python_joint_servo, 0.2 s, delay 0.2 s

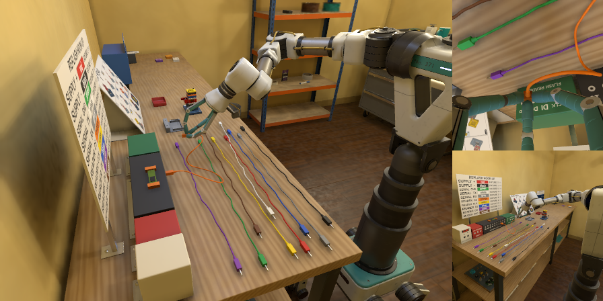R joints 84 64 -95 119 38 -77 30, 674 -364 103, 60 -27 -76, 71 62 33, 5, tips 0 -11 199, 10 6 199, -3 2 197. Torso joints 316. Base. Camera 836 505 567, -28 -80 -53, -94 33 0
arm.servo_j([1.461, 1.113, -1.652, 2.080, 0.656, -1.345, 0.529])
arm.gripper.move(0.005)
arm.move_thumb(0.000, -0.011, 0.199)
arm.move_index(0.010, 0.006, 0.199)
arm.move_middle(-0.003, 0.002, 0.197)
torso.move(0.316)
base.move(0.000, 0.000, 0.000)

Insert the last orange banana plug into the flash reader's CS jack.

arm.servo_j([1.427, 1.150, -1.696, 2.013, 0.596, -0.984, 0.249])
arm.gripper.move(0.000)
arm.move_thumb(0.000, -0.003, 0.197)
arm.move_index(0.002, -0.005, 0.195)
arm.move_middle(-0.002, 0.001, 0.197)
